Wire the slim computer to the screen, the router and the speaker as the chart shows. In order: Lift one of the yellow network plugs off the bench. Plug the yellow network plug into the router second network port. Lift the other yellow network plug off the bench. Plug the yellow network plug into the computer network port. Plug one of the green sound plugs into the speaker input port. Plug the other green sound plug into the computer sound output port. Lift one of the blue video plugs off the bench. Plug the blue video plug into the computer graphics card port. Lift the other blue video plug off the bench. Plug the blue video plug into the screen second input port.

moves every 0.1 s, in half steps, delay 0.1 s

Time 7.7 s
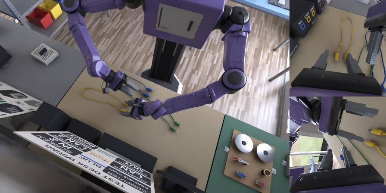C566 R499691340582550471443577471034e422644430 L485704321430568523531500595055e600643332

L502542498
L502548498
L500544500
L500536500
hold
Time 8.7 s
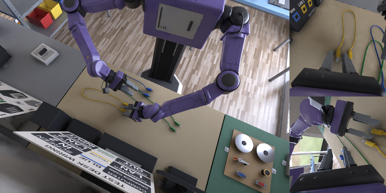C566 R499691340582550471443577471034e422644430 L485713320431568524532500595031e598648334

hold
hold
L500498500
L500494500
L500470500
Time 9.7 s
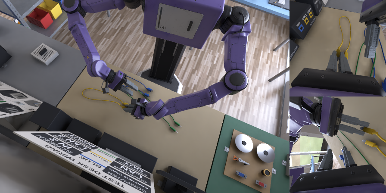C566 R499691340582550471443577471034e422644430 L489703322428566524539509592012e603644332

R504496499 L600456549445570558500
R502496500502502500500 L602462551442572561500
L591470545449564554500
R504500499 L573476536459550544500
R519510495 L547484524475534529500
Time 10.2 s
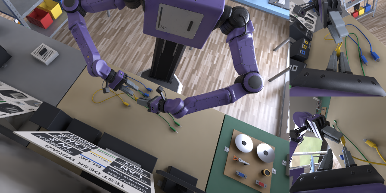C566 R500690340581551471442577472034e422644430 L506695330421549536560553560012e626652336

R536520487
R546528484
R546530484
R538524485 L502500500498500500500
R529518491
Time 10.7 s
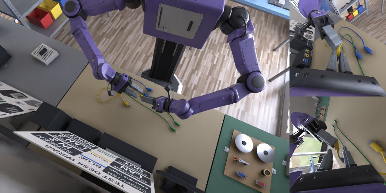C566 R506694337581550471442577472034e423646426 L510694333421545541561563548012e631654338

R517510493
R510506498
hold
hold
hold
R500500500500500502466
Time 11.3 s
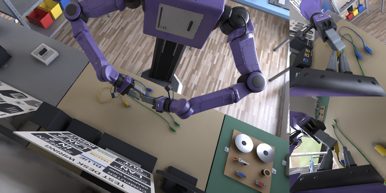C566 R509696336581551471442577472034e424648423 L510694333421545540561564548012e632654338

hold
hold
hold
hold
hold
L500500502500500500524
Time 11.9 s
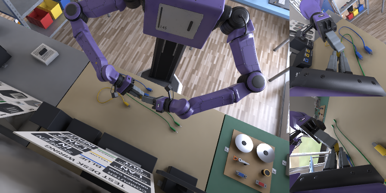C566 R509696336581551471442576472013e424648423 L510694332420545540560564548012e632654339

hold
hold
L500500500
L515492493
L541476479
R488496490499504504500 L550470471505496495500
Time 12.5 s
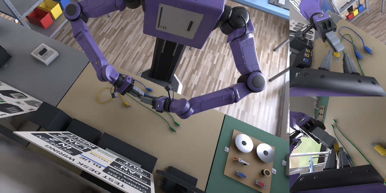C566 R509696336581551471442576472013e424648423 L512693332420545540560564548036e633654339

R465492474499514516500 L534478472512490488500
R431488453499524531500 L503496483519484480500
R397488435498536545500 L475510494522480476500
R369490428497546553500e489456506 L459520499522476476500
R355494428494552558500 L454522502522474474500e456482479
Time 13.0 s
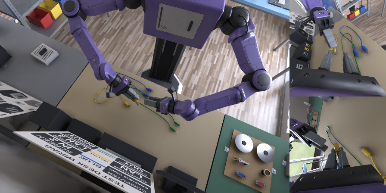C566 R497695328565564460425564481013e423642423 L513692329422550538562552559036e633650338

R349500438492556558500 L452524503522474476500e454480480
R345508448490556559500 L452524504524474475500e450478480
R341518463488558559500 L450524505524472475500e448482483
R337528474486558559500 L450524503522472476500
R337536488484558560500 L450524505522470476500
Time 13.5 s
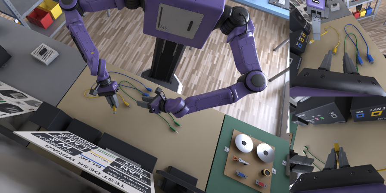C566 R472696319526577442407535506013e421638425 L505696329424556534558534574036e626647335

R338542500482556558500 L452524503520470476500
R348544503483552554500 L452524504520470476500
R366544499484544546500 L452524503520470476500
R394540488488532535500 L452524503520470478500
R424534475492520524500 L454522502521470480500
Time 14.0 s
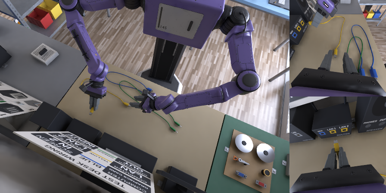C566 R444703318479571433407506535013e421639428 L496700330427563528546515587036e616644332

R452526468 L460520503517474483500
R472520466 L468516502514478485500
R483512473 L476512502510484488500
hold
hold
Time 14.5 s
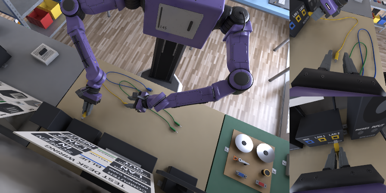C566 R435708312469568433409500541013e423642422 L489704330431568524533500594036e606641332

hold
hold
hold
R499500496
R499500494
R496498487
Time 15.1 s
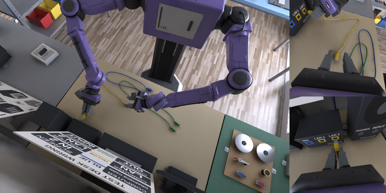C566 R435708312469568433409500541013e423642422 L489704330431568523532500595036e605641332

R493498481
R489498473e507510481
R486500468
R483500464
R483500464
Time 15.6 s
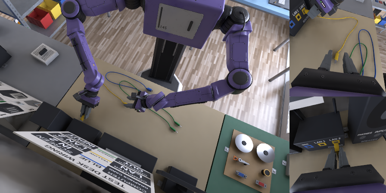C566 R434708308469568433409500541013e423642420 L489704330431568523532500595036e605641332

R484500468
hold
hold
hold
R488500476
hold
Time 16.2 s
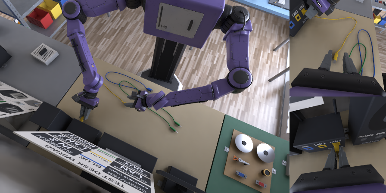C566 R433708307470569434409500541013e424643418 L489703331431568523532500595036e605641332

R488500478
R492500487
R495500497
R498500502
R501500504
hold
